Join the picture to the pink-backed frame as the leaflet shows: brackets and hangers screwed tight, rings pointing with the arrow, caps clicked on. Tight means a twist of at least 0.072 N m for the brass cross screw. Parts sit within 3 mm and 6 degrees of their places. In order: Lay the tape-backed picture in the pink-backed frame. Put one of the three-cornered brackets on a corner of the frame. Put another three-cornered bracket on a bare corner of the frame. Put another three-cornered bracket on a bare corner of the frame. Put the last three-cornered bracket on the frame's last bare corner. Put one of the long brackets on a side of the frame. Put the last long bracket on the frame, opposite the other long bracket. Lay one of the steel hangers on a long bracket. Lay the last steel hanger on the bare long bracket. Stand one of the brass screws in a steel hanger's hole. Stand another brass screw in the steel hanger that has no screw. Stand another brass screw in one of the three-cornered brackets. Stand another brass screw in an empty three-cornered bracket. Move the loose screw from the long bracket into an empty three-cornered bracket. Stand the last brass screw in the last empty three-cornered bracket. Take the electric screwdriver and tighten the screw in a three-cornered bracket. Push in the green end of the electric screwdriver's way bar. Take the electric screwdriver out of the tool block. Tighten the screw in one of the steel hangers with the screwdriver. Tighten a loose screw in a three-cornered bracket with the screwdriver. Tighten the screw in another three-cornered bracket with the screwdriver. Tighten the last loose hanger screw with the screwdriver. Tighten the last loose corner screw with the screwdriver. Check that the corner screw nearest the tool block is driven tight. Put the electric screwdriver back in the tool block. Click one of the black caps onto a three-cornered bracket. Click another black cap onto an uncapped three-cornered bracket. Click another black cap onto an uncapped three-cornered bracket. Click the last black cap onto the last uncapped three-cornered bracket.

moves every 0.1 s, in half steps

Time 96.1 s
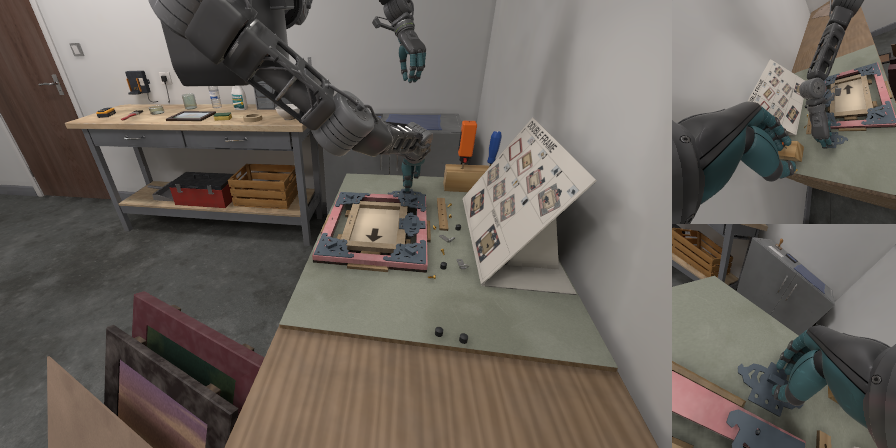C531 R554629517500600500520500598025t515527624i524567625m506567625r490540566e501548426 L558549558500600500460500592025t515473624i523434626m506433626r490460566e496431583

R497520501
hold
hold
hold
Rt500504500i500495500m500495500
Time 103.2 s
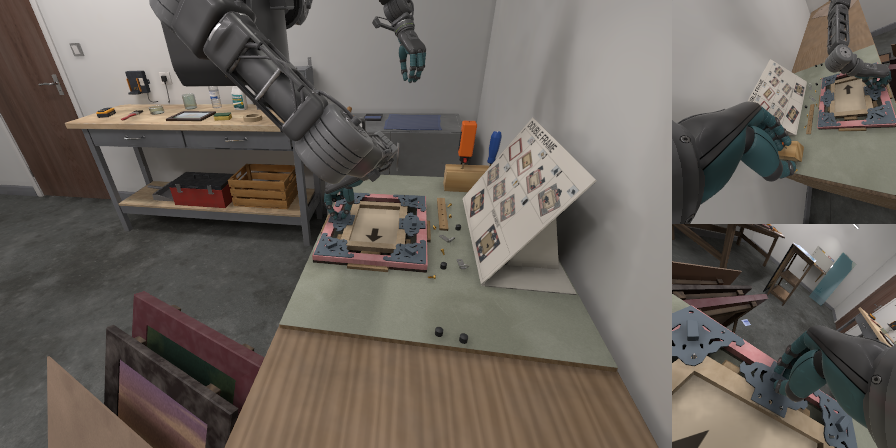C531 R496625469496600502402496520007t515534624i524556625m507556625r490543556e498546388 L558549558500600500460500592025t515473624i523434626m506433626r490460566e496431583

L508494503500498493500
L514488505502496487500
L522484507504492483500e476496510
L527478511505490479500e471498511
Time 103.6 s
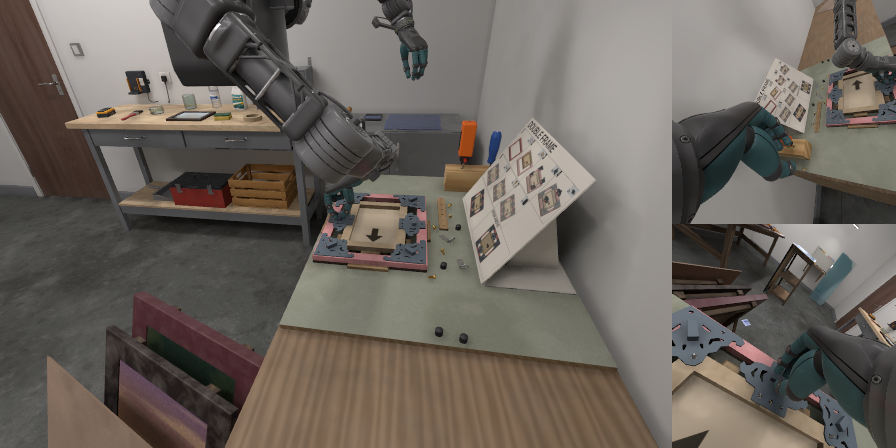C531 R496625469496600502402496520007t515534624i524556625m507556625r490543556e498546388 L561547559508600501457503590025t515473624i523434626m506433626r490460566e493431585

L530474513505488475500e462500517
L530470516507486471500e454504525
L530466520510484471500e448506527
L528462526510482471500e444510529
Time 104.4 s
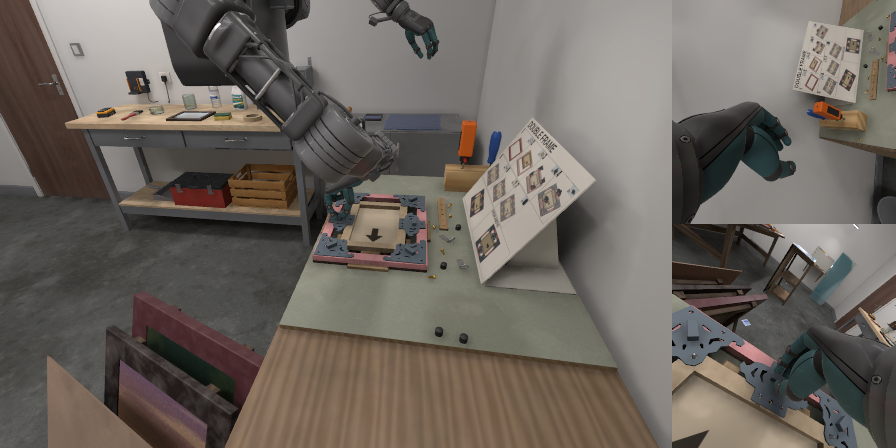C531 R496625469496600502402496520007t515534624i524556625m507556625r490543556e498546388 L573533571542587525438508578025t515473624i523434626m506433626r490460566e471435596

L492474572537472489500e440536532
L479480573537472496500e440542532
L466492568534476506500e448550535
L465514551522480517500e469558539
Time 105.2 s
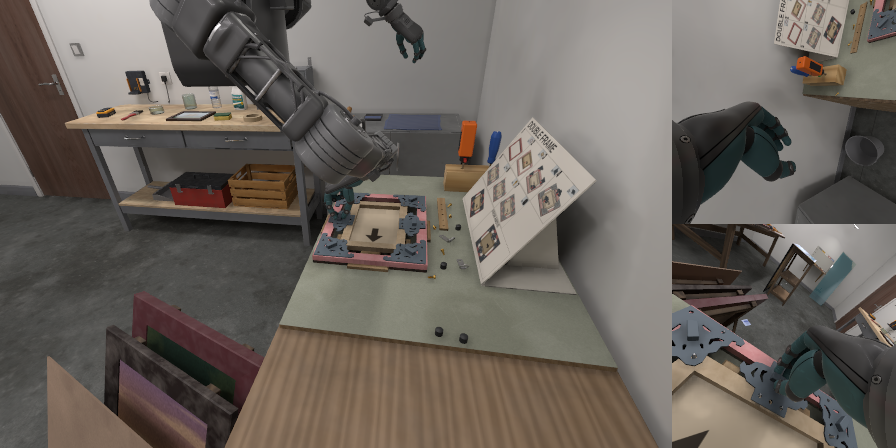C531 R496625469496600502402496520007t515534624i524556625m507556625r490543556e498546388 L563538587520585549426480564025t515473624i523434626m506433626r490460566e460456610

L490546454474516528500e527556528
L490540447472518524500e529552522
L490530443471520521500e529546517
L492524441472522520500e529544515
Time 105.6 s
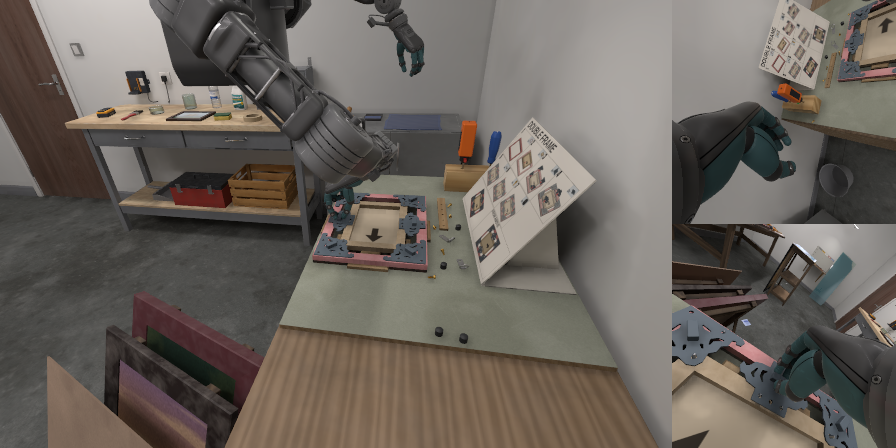C531 R496625469496600502402496520007t515534624i524556625m507556625r490543556e498546388 L561547576508595529439482577025t515473624i523434626m506433626r490460566e466467615

L492516444473522515500
L494510448475522512500
L495504453477520509500
L496502459480516508500
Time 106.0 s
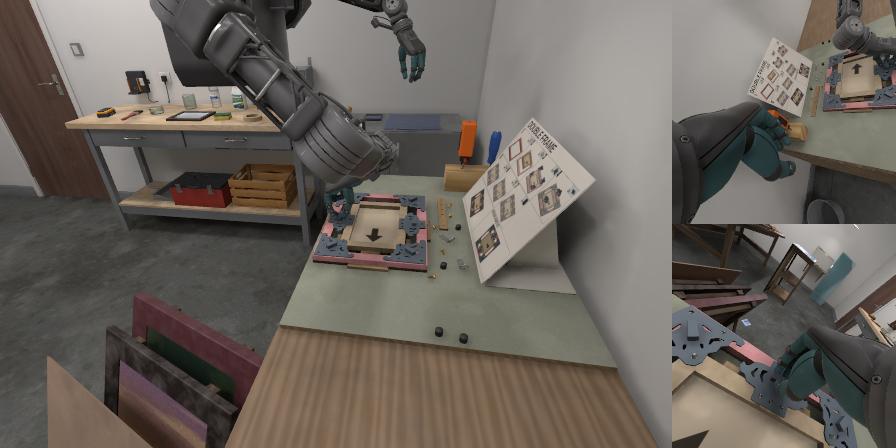C531 R496625469496600502402496520007t515534624i524556625m507556625r490543556e498546388 L559549564502599510453492588025t515473624i523434626m506433626r490460566e471475617

L498500467482512505500
L498500474486510503500
L498500484492506502500
hold
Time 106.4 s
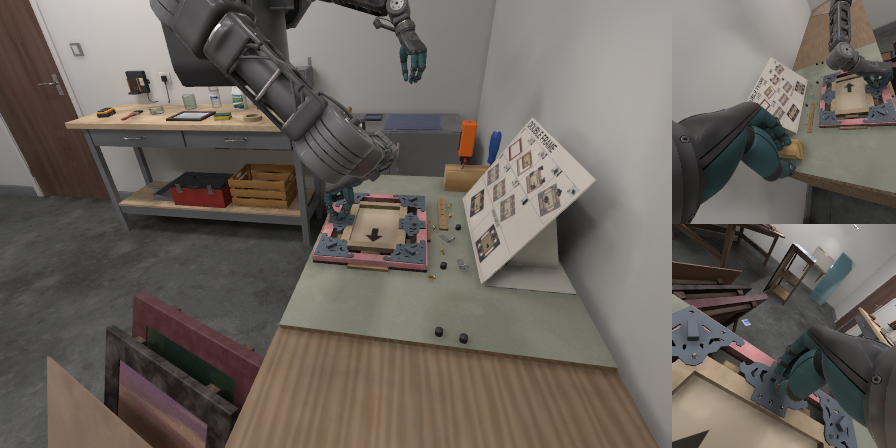C531 R496625469496600502402496520007t515534624i524556625m507556625r490543556e498546388 L559549558500600500460500592025t515473624i523434626m506433626r490460566e473478618

hold
Rt502515495i498493498 L501502496t500499501i500502500m500502500
Rt501507498i499497499m499496498 L502512475t500497499m500502499
Rt500499500i500501500m500501500 L506526448t501491498i500505499m500505498r500500498
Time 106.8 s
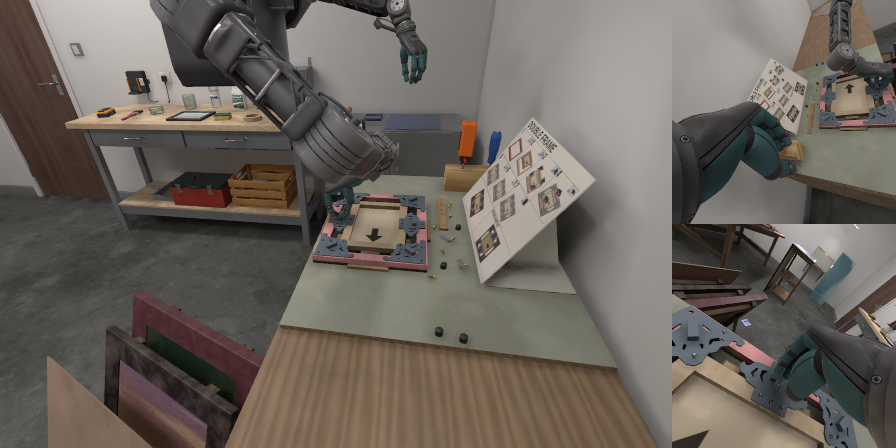C531 R496625469496600502402496520007t516534624i524556626m507556625r490543556e498546388 L559550556500600500460500591022t515472624i523435626m506434625r490460566e475479618

Rt500498500i500502500m500502500 L508538424t500499500i501500500m500501500r500501500
Rt500496500i500504500m500504500 L510544410i500499500r500500501
R500502500t500492500i501511500m500511500r500499503 L512548404502500501500r500500501
R500500500t500491501i500509500m500509500r500498506 L511550401
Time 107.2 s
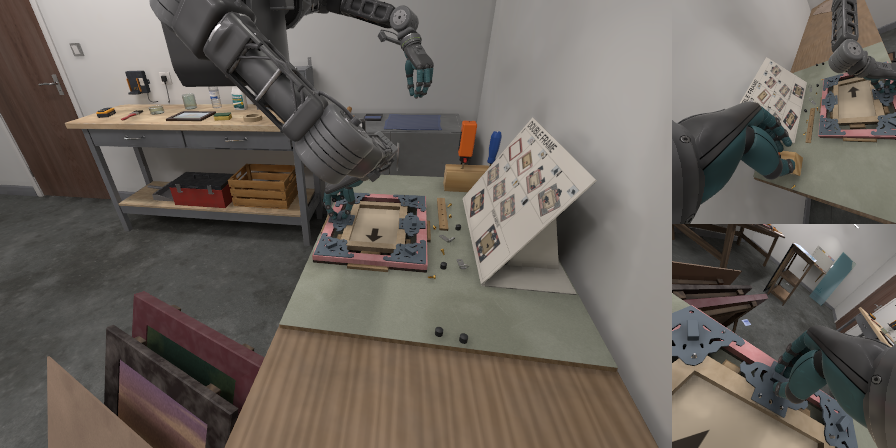C531 R496625469496600502402496520016t515530624i524561626m507561625r490542556e498546388 L561559539499600501460499591020t515471624i524435625m506436625r490460566e487489617

R501486498t500491501r500497506 L511550401
R502470494502502501500t499493501i499501500r500499506 L510552403501498498500
R504452483502508501500t499500500r500500504 L512550404
R506442470500514500500t500504500r500500503 L510552403
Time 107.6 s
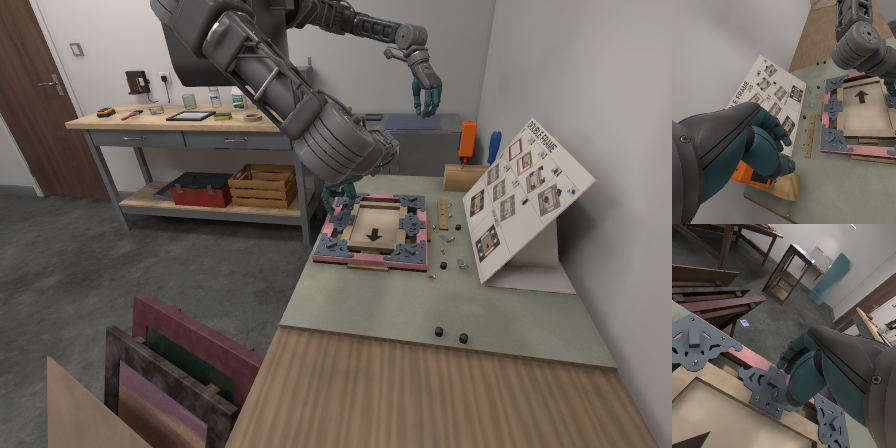C531 R497620468496600503403495522030t515522625i524567626m507567625r490540564e498545385 L563570519499600502459498591021t515471624i523435625m506436625r490460566e501507611

R509440458498524499500t500505500 L510552403502500501500
R510444449499532502500m499500500r500500501 L510552403e560574437
R512448443499536502500 L512554404e555566433
R513452441500538500500 L512554404501498498500
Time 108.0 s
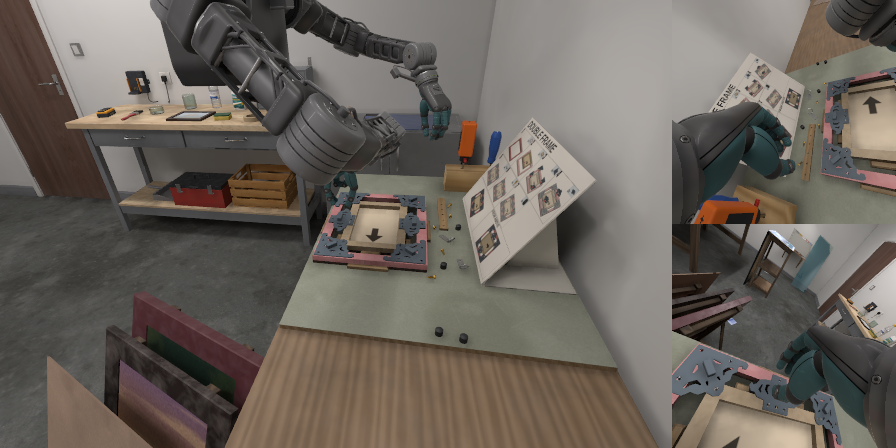C531 R499608458496600503409495542025t515527625i524567626m506567625r490540566e492538370 L565581499498600502459497591021t515471624i523435625m506436625r490460566e513523598

R512456443500538500500 L511556406
R512456440500538500500 L511554406
R512458440500538500500 L510556407502500501500
R513458439498538499500 L510556407
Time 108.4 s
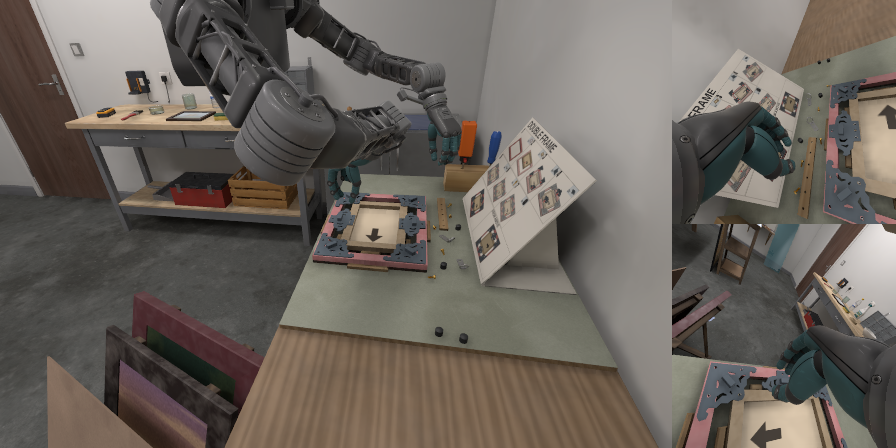C531 R501598445498600503424496565025t515527625i524567626m506567625r490540566e481531355 L567592480497600503458496591021t515471624i523435625m506436625r490460566e521535581

R511460437499538502500e444452443 L510558407
R513460439500538500500 L511558409501498498500
R513462439500538500500 L510560410
R513462439500538500500 L509564412
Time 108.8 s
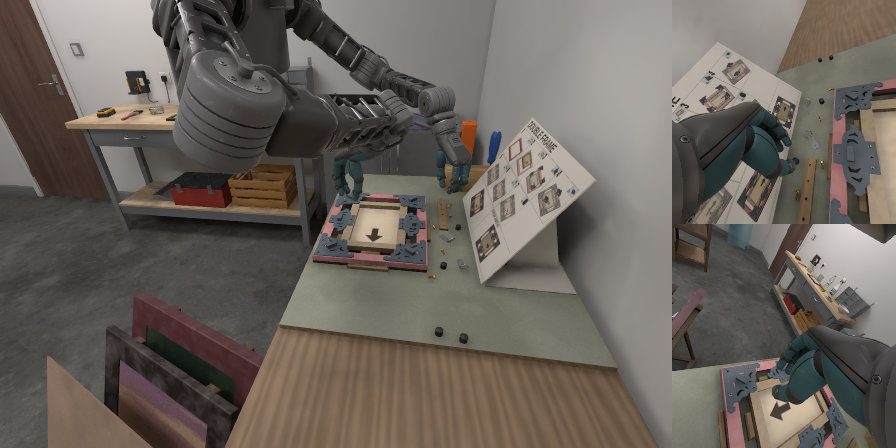C531 R504590433499600503445497583025t515527625i524567626m506567625r490540566e469521344 L570605460497600504457495590021t515471624i523435625m506436625r490460566e526544562

R514462437500538500500 L509570419500500500500
R514460437498538499500 L510570425
R514462437497538501500 L507566440500498500500
R513464439499538502500 L503556456
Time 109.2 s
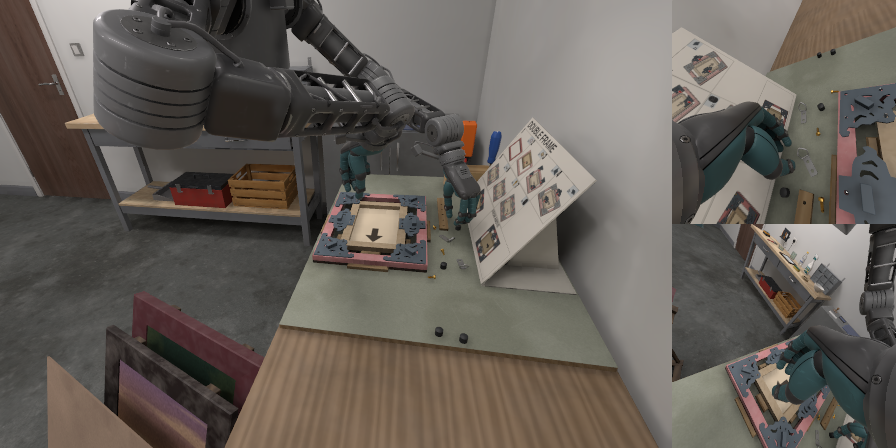C531 R507582419499600502470498595025t515527625i524567626m506567625r490540566e455511338 L571619445496600505457494590021t515471624i523435625m506436625r490460566e526549544

R513464439500538500500 L503534478
R512464436500538500500 Le502496489
R512462436500538500500
R514464437500538500500
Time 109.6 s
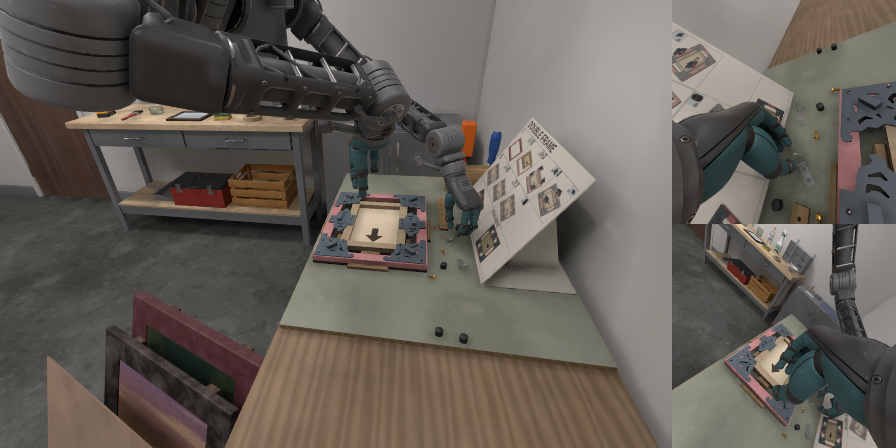C531 R510574406500600502497498600025t515527625i524567626m506567625r490540566e442501335 L572623442496600505456494590021t515471624i523435625m506436625r490460566e526549540

R514464437498538499500
R514464437497538501500
R512464436499538502500
R513466434500538500500
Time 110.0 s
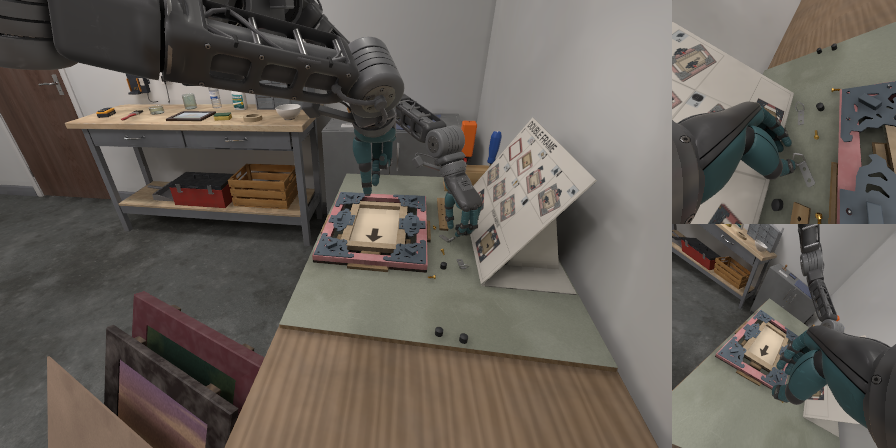C531 R512566393500600501524499597025t515527625i524567626m506567625r490540566e431492335 L572623442496600504456495590021t515471624i523435625m506436625r490460566e526549540

R513466434500538500500
R515464435500538500500
R514464437499538502500
R512466436499538502500e462486510
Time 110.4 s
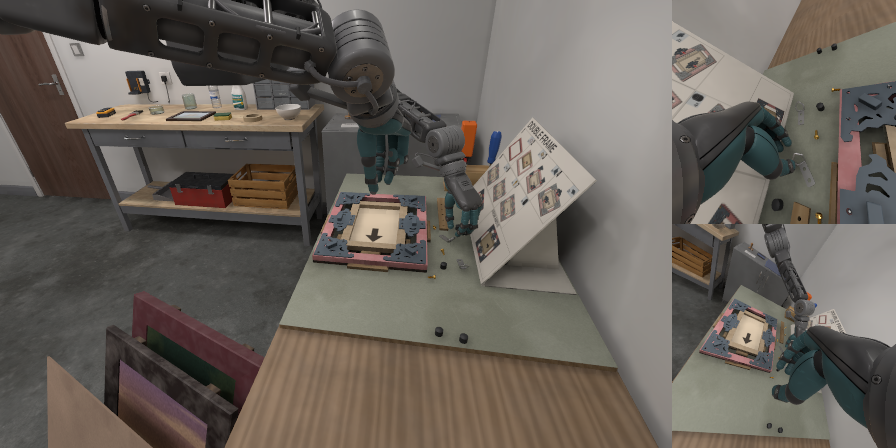C531 R515559379500600501550499587025t515527625i524567626m506567625r490540566e422486337 L572623442496600504456495590021t515471624i523435625m506436625r490460566e526549540

R513466434500538500500e466490511
R513466434500536500500e476484510
R513468439499528502500e481488506 L500500500
R510474449499518502500e488494504
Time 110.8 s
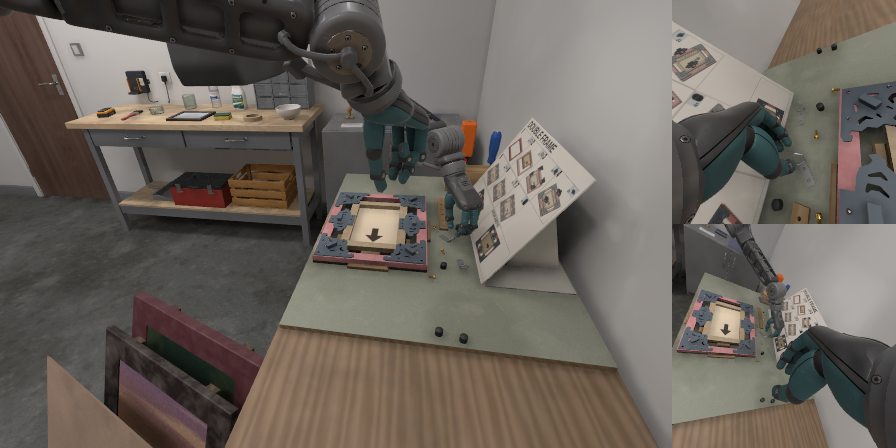C531 R518552366499600501570500572025t515527625i524567626m506567625r490540566e417484339 L572623442496600504456495590021t515471624i523435625m506436625r490460566e526550540

R509482470498510499500
hold
R501500498500500500500
hold
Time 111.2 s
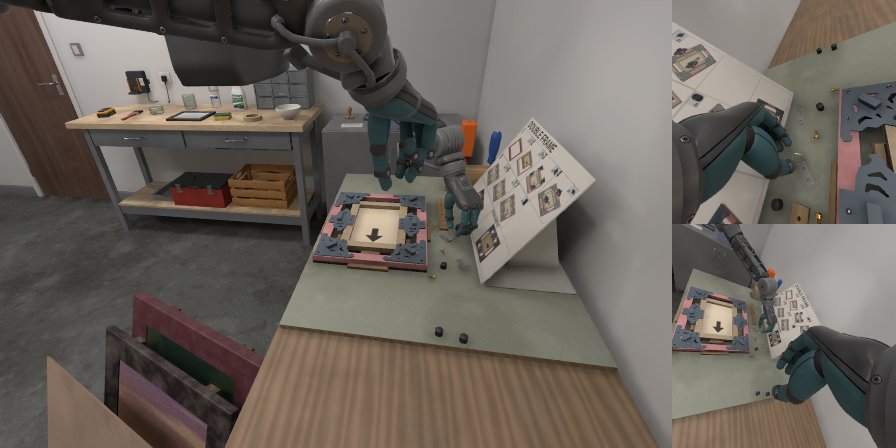C531 R519550362500600501573500569025t515527625i524567626m506567625r490540566e416483340 L571623442496600504456494590021t515471624i523435625m506436625r490460566e526550540

hold
hold
L496508499
L492518497
L492526497501500498500
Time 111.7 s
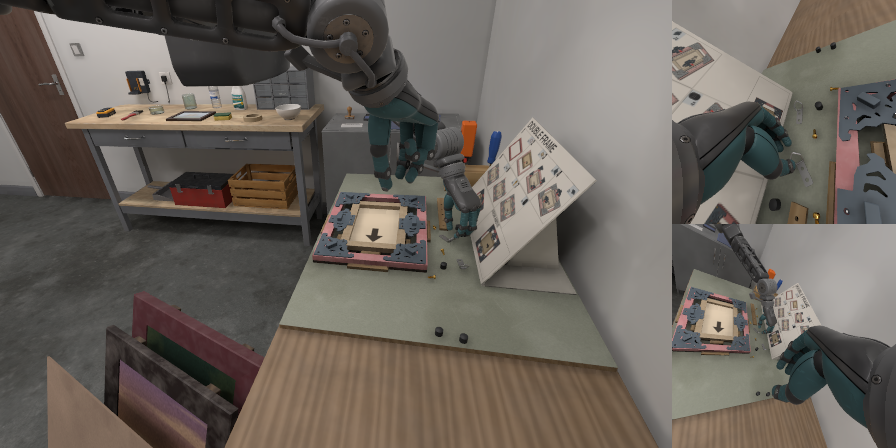C531 R519550362499600501573500569025t515527625i524567626m506567625r490540566e416483340 L571625442496600504456494590021t515471624i523435625m506436625r490460566e525550539

L494526498
L497522501
L499518502
L500510500
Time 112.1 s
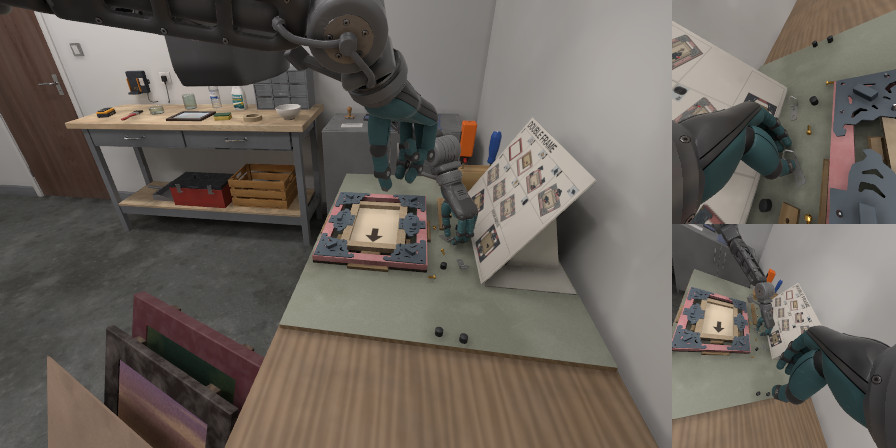C531 R519550362499600501573500569025t515527625i524567626m506567625r490540566e416483340 L570630442497600505456494590021t515471624i523435625m506436625r490460566e524552538

hold
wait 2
Lt500494500i500505500m500505500
hold
Li500505500m500505500
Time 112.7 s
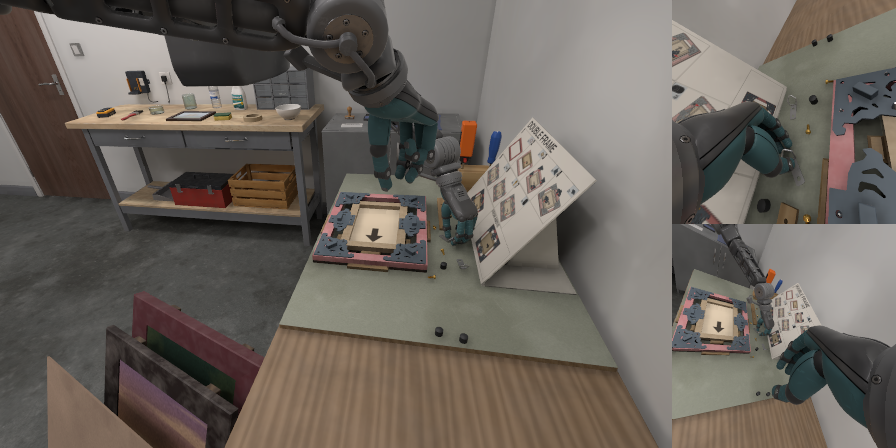C531 R519550362499600501573500569025t515527625i524567626m506567625r490540566e416483340 L570630442497600505456494590013t515467625i523439625m506439626r490460566e524552537

Lt500495500i500505500m500505500
Lt500495500i500505500m500505500
Lt500495500i500505500m500505500
Lt500495500i500506500m500506500
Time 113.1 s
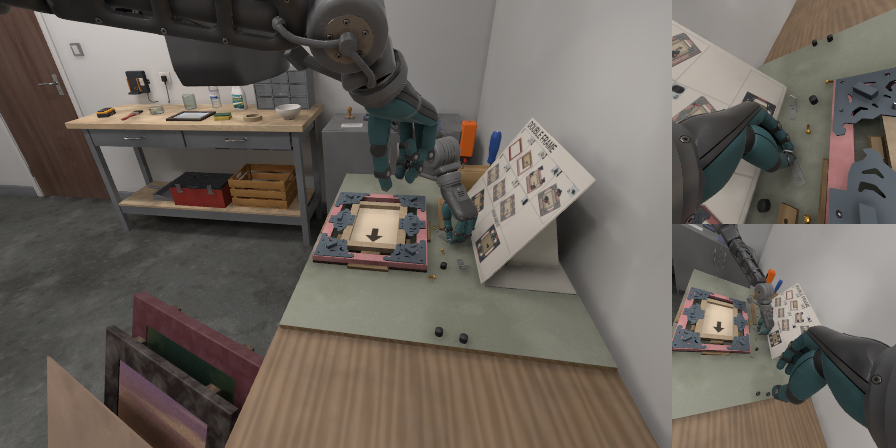C531 R519550362499600501573500569025t515527625i524567626m506567625r490540566e416483340 L570630442497600505456494590002t515461625i524445626m506445626r490460566e524552537

Lt500498500i500503500m500501500
Lt500495498i499503499m500502498r500500499
Lt501490496i499504498m500504497r500500497
Lt501488495m500505497
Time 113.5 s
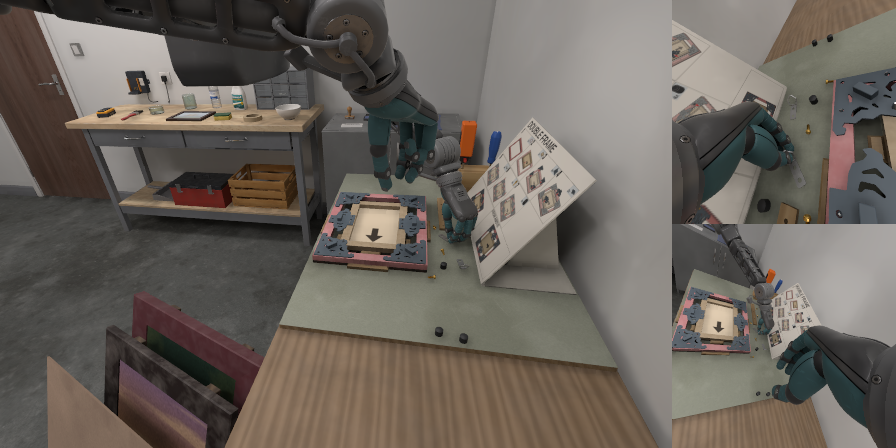C531 R519550362499600501573500569025t515527625i524567626m506567625r490540566e416483340 L570630442497600505456494590000t515459624i523447626m506447625r490460565e524552538

Li499504498r500500497
Lt501490497i499505498m499506498r500500497
L498492499500502500500
L497478501500504500500r500500497
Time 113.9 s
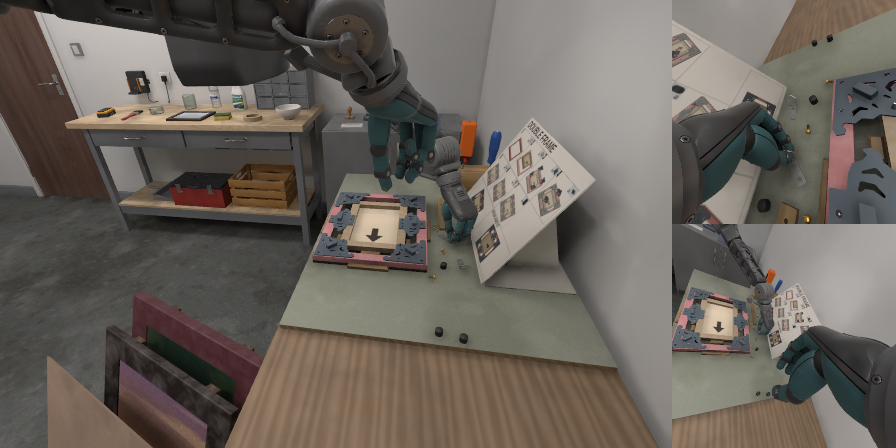C531 R519550362499600501573500569025t515527625i524567626m506567625r490540566e416483340 L570630442497600505457494590000t515458624i524447625m506448625r490460561e524552538

L491464503500510500500
L481452506500518500500m500505497r500499497
L467452509500526500500
L455458513502532501500
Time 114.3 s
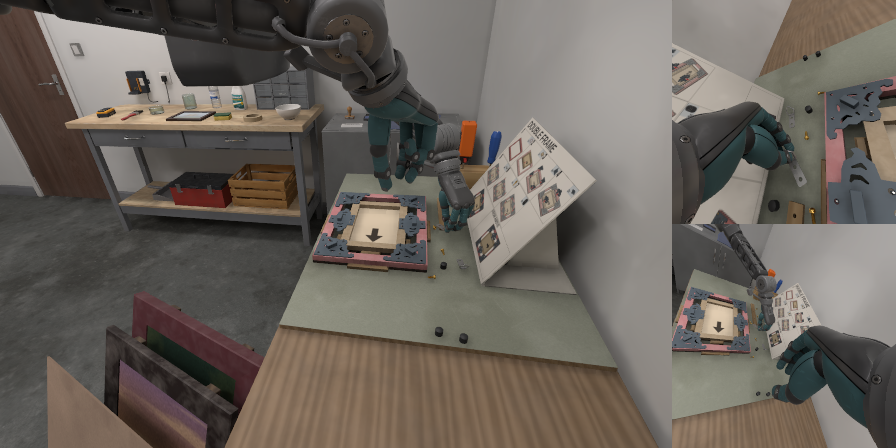C531 R519550362499600501573500569025t515527625i524567626m506567625r490540566e416483340 L566621443498600505468495594000t515458624i524447625m506448625r490459558e526549543

L444468518501536503500r500499498
L437476518501536503500
L434484518499536502500
L433492517500536500500
